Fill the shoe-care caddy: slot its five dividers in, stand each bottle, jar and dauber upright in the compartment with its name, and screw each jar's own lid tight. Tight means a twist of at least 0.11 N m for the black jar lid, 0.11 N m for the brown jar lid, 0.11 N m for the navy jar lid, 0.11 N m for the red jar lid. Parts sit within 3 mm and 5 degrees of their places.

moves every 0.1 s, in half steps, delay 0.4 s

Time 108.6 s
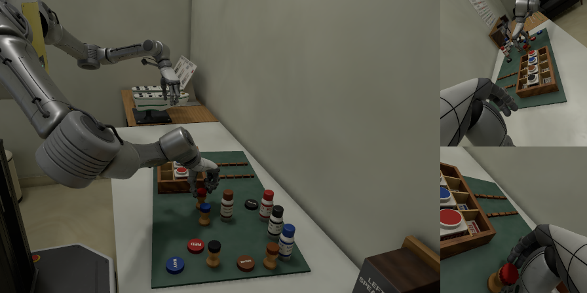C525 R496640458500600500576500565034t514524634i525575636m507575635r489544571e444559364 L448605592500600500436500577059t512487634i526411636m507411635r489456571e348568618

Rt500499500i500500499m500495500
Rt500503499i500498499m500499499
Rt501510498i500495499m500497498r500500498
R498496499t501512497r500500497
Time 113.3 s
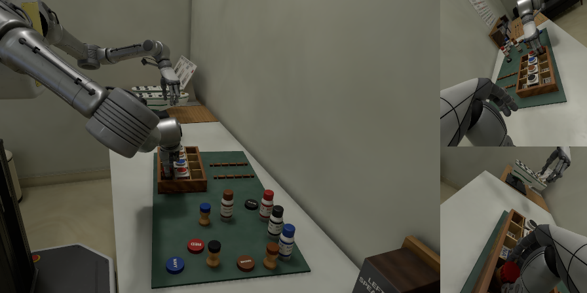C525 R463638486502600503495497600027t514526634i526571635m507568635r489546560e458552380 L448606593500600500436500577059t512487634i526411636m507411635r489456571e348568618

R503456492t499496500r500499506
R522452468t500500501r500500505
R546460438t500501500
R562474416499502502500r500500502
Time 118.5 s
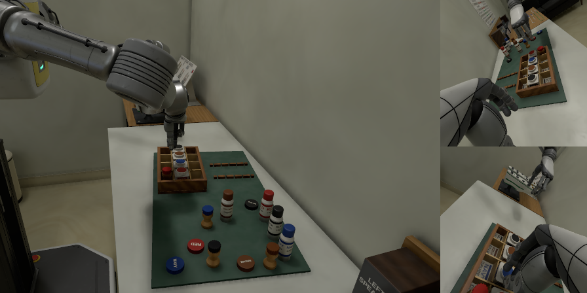C525 R463615495500600500495500600000t517540634i526557636m507555635r489543571e468536389 L448605593500600500436500577059t512487634i526411636m507411635r489456571e348568618

Rt501510496i498494497m500494497r500500497
Rt501513495i498492497m499493497r500500497
R499498497t500505498i499497499m500498499r500500497
Rt500502499i499498499m499500500r500500497
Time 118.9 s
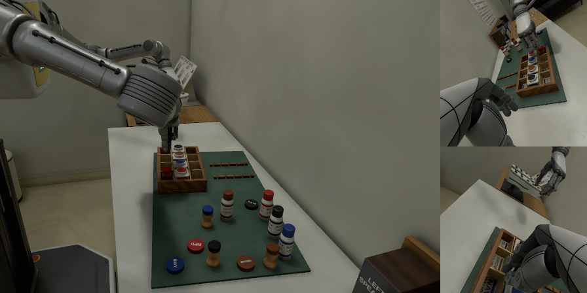C525 R459625502500600500495500600000t517544634i526555636m507555635r489543571e467544394 L448606593500600500436500577059t512487634i526411636m507411635r489456571e348568618

Ri499498499m500501500r500500497
Rt500503499m500499500r500501498
R499498496t500503499
hold
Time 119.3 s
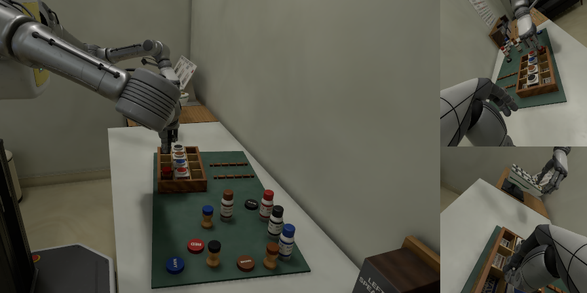C525 R459625501500600500495500600000t518545634i526554636m506552634r489543568e467545394 L448605593500600500436500577059t512487634i526411636m507411635r489456571e348568618

Rm500499499
hold
hold
R509500480t500501500i500501500m500502500r500500501
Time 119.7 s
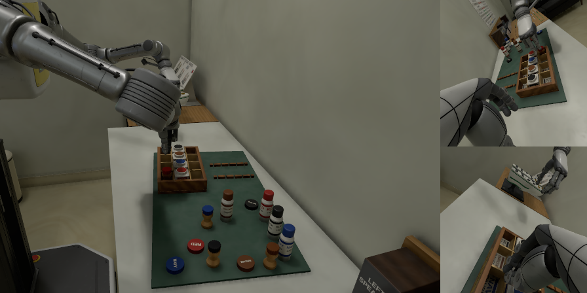C525 R459625501500600500495500600000t518544634i526555635m507553635r489544565e467545393 L448605593500600500436500577059t512487634i526411636m507411635r489456571e348568618

R524500457500498500500t498490501i501510501m500514502r500500503
R541498432500494500500t496477501i501521501m501522502r500499505
R554498415500492500500t496475500i500526500m500523500r500499505
R560500403500488500500i499518499m500518499
R558500404499486502500i499510499
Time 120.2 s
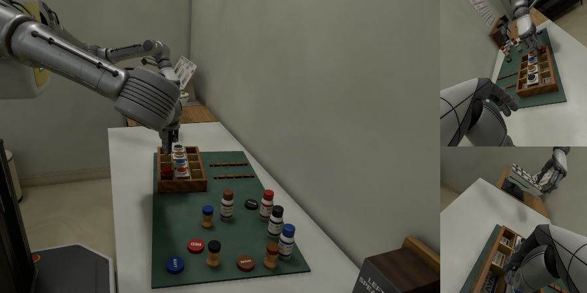C525 R461626499500600500495500600000t517544634i526556635m507555635r489544566e467544392 L448606593500600500436500577059t512487634i526411636m507411635r489456571e348568618

R550498418499488502500
R544496435498490499500e517404540
R539496444496490499500e503454510
R536498441496488499500e486514467
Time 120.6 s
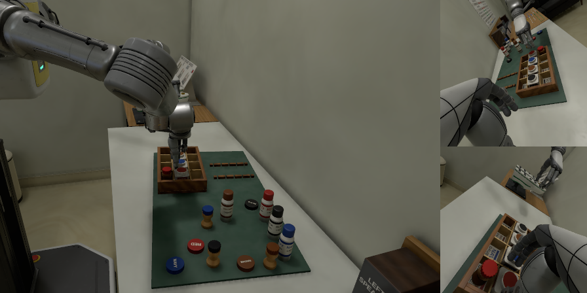C525 R472626481500600501488499599047t513519634i526582635m507582635r489543571e466530384 L448605592500600500436500577059t512487634i526411636m507411635r489456571e348568618

R542500424497486501500e468548434
R555498405499484502500e466548435
R559500400499484502500e473540452 Le504500499
R560506403499486502500e482536472
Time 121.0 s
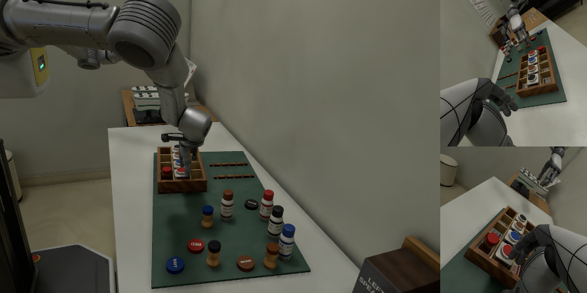C525 R482626468501600501480500598051t513517634i526584635m507584635r489543571e468512386 L448606593500600500436500577059t512487634i526411636m507411635r489456571e348567618

R558518408499488502500e488538485
R549526422499492502500
R531532448498496499500
R515532471498498499500
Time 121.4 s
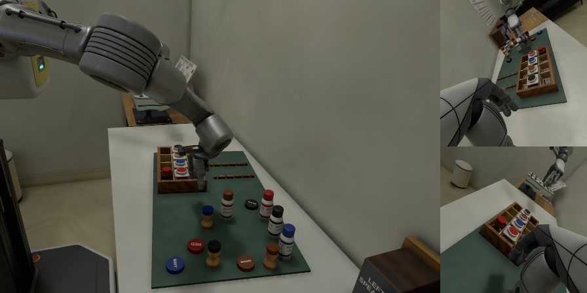C525 R495626446501600501469500595051t513517634i526584635m507584635r489543571e460522371 L448605592500600500436500577059t512487634i526411636m507411635r489456571e348568618

R503518491
R498504499
hold
hold
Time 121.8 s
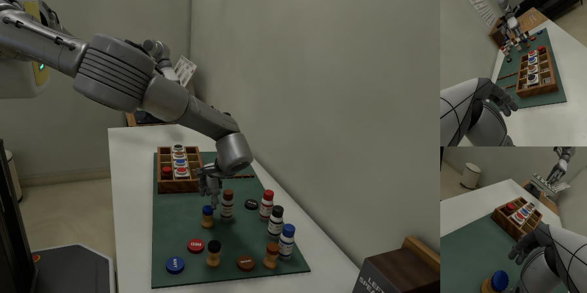C525 R502632435500600501465499594051t513517634i526584635m507584635r489543571e459527370 L448605592500600500436500577059t512487634i526411636m507411635r489456571e348567618

R498498499
Rt500502500i500499500m500499500
R497504501t501506500i500496500m500496500
R496512505i500495500m500495500
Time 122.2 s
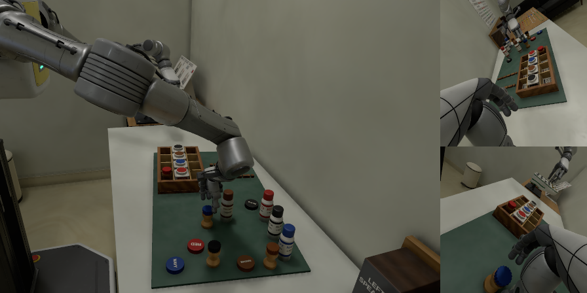C525 R502633434500600500465500594051t513517634i526584635m507584635r489543571e459529371 L448605592500600500436500577059t512487634i526411636m507411635r489456571e348567618

R496522505t501505500i500495500m500495500
R497528503t501504500i500495500m500495500
R497524501i500495500m500495500
R498516499t501504500i500495500m500495500
R496510499t501504500i500495500m500495500
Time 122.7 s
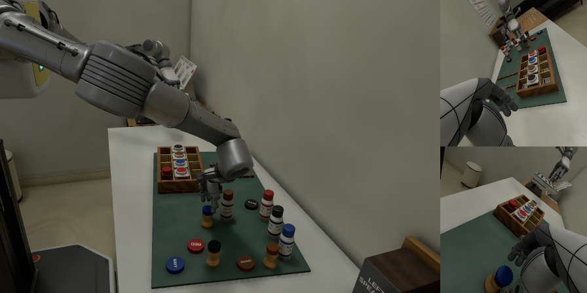C525 R502636435500600500465500594040t514523634i526579635m507579635r489543571e460531372 L448605592500600500436500577059t512487634i526411636m507411635r489456571e348567618

R496504499t501504500i500495500m500495500
R498500499t501504500i500495500m500495500
Rt500499500i499500500m500495500
Rm500498500
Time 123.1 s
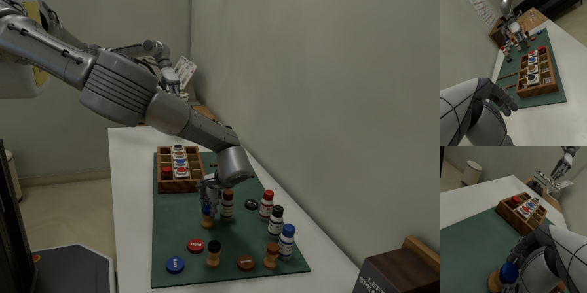C525 R502640435500600500465500594031t515527634i526574635m507574635r489543571e460534373 L448605592500600500436500577059t512487634i526411636m507411635r489456571e348567618

Rt501507498i499496499m500498499
Rt502515497i500492498m500496498r500500497
Rt501513497i500493498
Rt501513497i499493498r500500497
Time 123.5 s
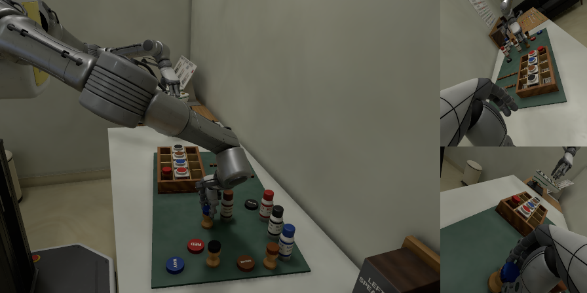C525 R502640435500600500465500594027t515527634i525571636m507569636r489543571e460535373 L448605592500600500436500577059t512487634i526411636m507411635r489456571e348567618

Rt501513497m499495498r500500497
Rt501513497i499492498r500500497
Rt501512497i499492498r500500497
R498484499t501512497m500496498r500501497e505488504
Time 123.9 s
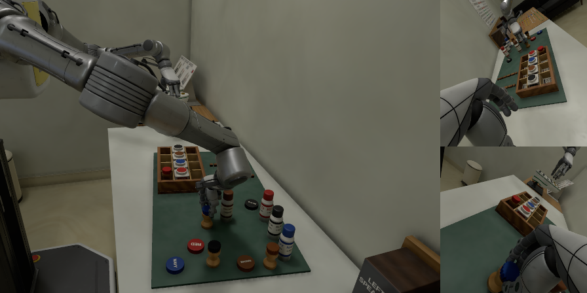C525 R502640435500600500465500594023t515530634i526571635m507568635r489543568e460535373 L448605592500600500436500577059t512487634i526411636m507411635r489456571e348567618

R497466501t501512497r500501497
R493440508t501512497r500501497
R485420518t501512497r500501498
R472414537t501513497m500495498r500501498e502442494
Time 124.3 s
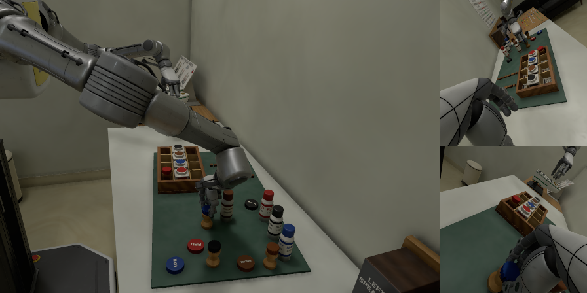C525 R502639435500600500465500594023t515530634i526571635m506568635r489544564e460534373 L448605592500600500436500577059t512487634i526411636m507411635r489456571e348567618

R460420560500498500500t501513497r500501499
R449438577t501515496i498490498r500501499
R443456588t501517495i498489497m500494497
R437472592499498502500t501512497i498492498m500496499e526478541
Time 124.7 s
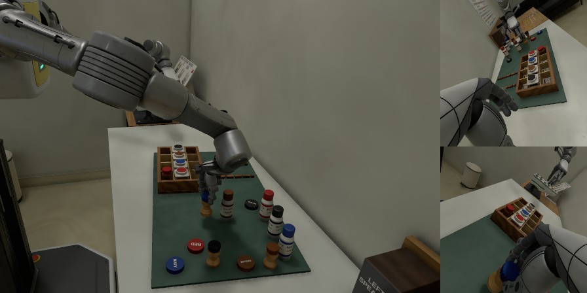C525 R500627438501600500465500594023t515530634i526571635m506568635r489545561e459527370 L448605592500600500436500577059t512487634i526411636m507411635r489456571e348567618

R436482596t501512497e531482551
R436490596502498501500t501513497i498491498e531486556 Le504506495
R434496595t501513497i499491497m500495498e532488565
R435498594502496501500t501515496i499490497
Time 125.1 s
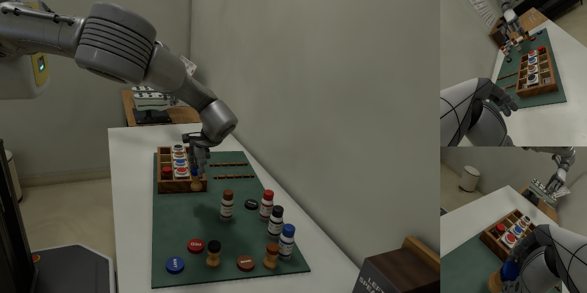C525 R490616454501600500464501593023t515530634i526571636m506568635r489546560e460517371 L448605592500600500436500577059t512487634i526411636m507411635r489456571e348567618

R436496596t501516495i498489496m500494497
R436500596501498498500t501518495i498489497m500493497
R435506592t501517495
R441522583t501517495
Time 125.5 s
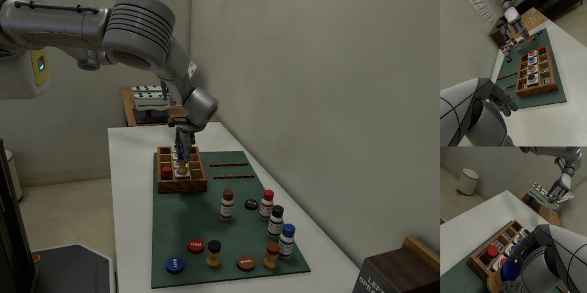C525 R477614474500600500463500593023t515530634i526571636m506568635r489546560e467512383 L448606592500600500436500577059t512487634i526411636m507411635r489456571e348568617

R451542565t501517495
R469550540t501517495
R489546513t501517495
R499532497t501517495
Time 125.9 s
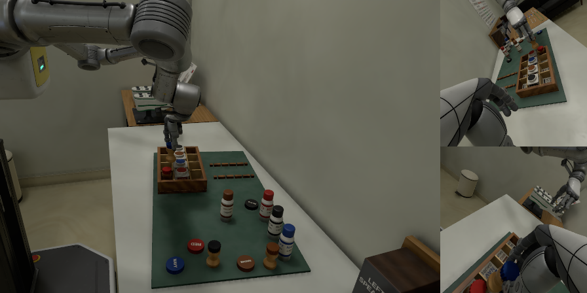C525 R463616496500600499461501592023t515531634i526571636m506568635r489546560e474513404 L448606593500600500436500577059t512487634i526411636m507411635r489456571e348568617

Rt501515496m500494498
Rt500511497i498491497m500496498
Rt500511497
R498500499502500501500t500512497
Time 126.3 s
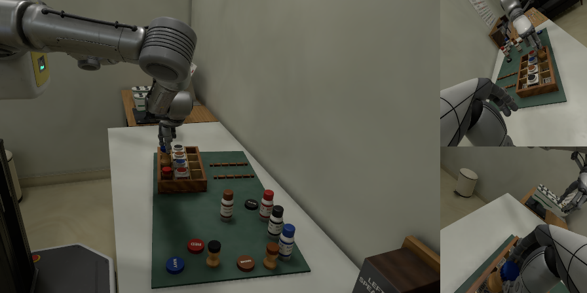C525 R460625501500600499461501592023t515531634i526571636m506568635r489546560e474524407 L448606593500600500436500577059t512487634i526411636m507411635r489456571e348568618

R500502500506500502500t500512497i499492498
R503506499510500501500t500512497
R503518499508500501500t500512497m501497499
R501532498t500512497i499491498
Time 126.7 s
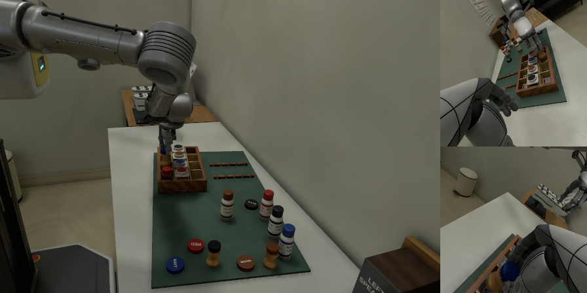C525 R460625501500600500461500592023t515530634i525570635m506568635r489546560e474524407 L448605593500600500436500577059t512487634i526411636m507411635r489456571e348568618

R498542499t500512497
R496546499t500512497
R499538497t500512497
R497526497t500512497
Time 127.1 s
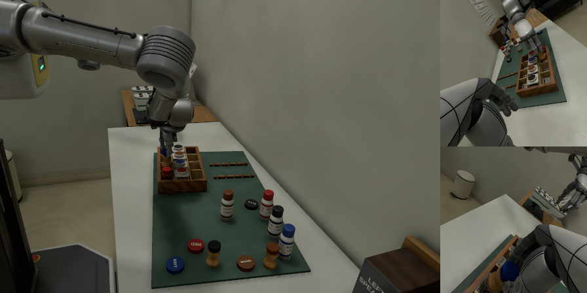C525 R461629502499600505461495592023t515530634i526571635m507568635r489546560e474528407 L448605592500600500436500577059t512487634i526411636m507411635r489456571e348568618

R497512497t500512497
Rt500513497i498491497
Rt500515496i498490497m499495498
Rt501517496i498489497m499494498
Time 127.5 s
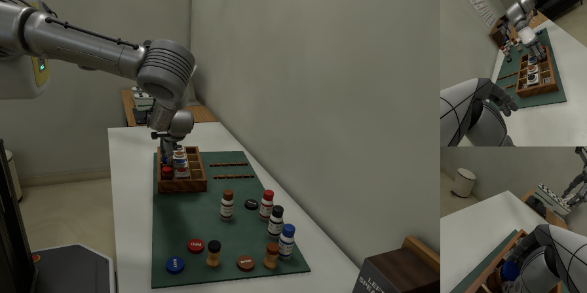C525 R460637502499600505461495592023t515530634i526570636m507568635r489546560e473534408 L448606593500600500436500577059t512487634i526411636m507411635r489456571e348568617

Rt501515496i498490497m500495498
Rt500506499i499496499m500498499
R497504497t500499500i501500500m501500500
Ri500501500m500501500
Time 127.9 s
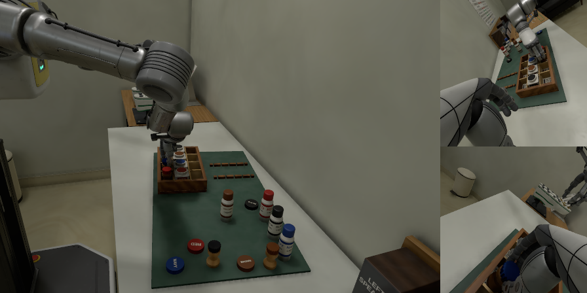C525 R460637502499600505461495592023t515530634i525571635m507568635r489546560e473534408 L448606593500600500436500577059t512487634i526411636m507411635r489456571e348568617

Rt500499500m500502500
Ri499501500
Rt500498500i500502500m500503500
Rt499495499i500506499m500508500r500499502
R499496497t498490499i500510499m500513500r500499506
R499480497t498490500i500510500m500512501r500498508
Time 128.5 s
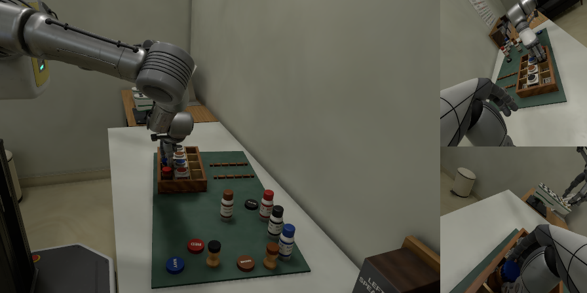C525 R460638502499600505461495592028t515527634i526573636m507570635r489546560e473535408 L448606593500600500436500577059t512487634i526411636m507411635r489456571e348568617

R498460495t499495500i500506500r500498507
R508452471500504500500m500502500r500499505
R523456440500510500500
R533470414500518500500t500500501
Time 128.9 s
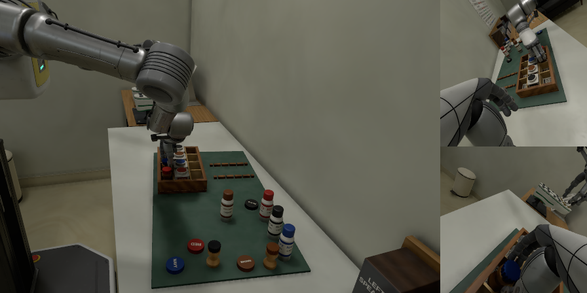C525 R461637502499600505461495592048t513519633i526583635m507582635r489545566e473534408 L448606593500600500436500577059t512487634i526411636m507411635r489456571e348568617

R537484403500522500500r500500501
R541494398499526502500
R543498397499530502500
R541500398497536501500
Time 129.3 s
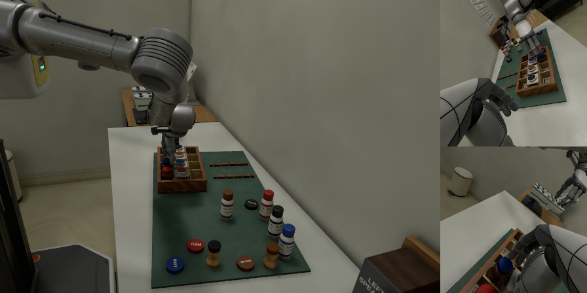C525 R465628491500600505468496595051t513517634i526585635m507584635r489544571e471526396 L448606593500600500436500577059t512487634i526411636m507411635r489456571e348568618

R541500398498540499500
R543500398498546499500
R543500397498550499500
R543500397498550499500
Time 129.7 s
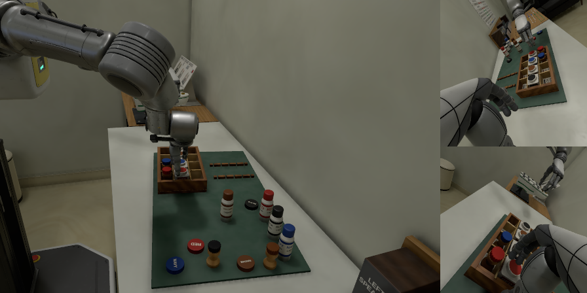C525 R473628473500600505485496599051t513517634i526585635m507584635r489544571e466524381 L448605592500600500436500577059t512487634i526411636m507411635r489456571e348568617

R543500397498550499500
R545500399498550499500
R545502399498548499500
R543500398498544499500
